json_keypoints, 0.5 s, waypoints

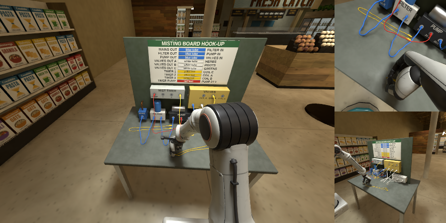R 556 152 806, -32 11 -94, 95 9 -31, 0, tips 24 57 155, 27 73 157, 9 64 89, -14 61 80, -32 59 72. Base. Camera 29 161 1584, 80 3 -59, 4 -100 0
{"arm": {"points": [594.4, 138.4, 919.3, 546.4, 151.0, 809.6, 565.3, 152.9, 803.3], "thumb": [24.1, 56.8, 155.4], "index": [26.8, 72.8, 156.8], "middle": [9.0, 63.6, 89.2], "ring": [-14.3, 60.7, 79.5], "little": [-31.5, 59.0, 72.2]}, "base": [0.0, 0.0, 0.000]}

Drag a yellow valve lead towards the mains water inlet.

{"arm": {"points": [574.9, 269.4, 902.1, 550.5, 276.3, 784.4, 566.7, 288.0, 783.4], "thumb": [27.7, 80.6, 141.1], "index": [31.7, 50.7, 141.2], "middle": [9.0, 63.1, 90.1], "ring": [-14.5, 61.0, 79.3], "little": [-31.0, 59.0, 72.1]}, "base": [0.0, 0.2, 0.000]}
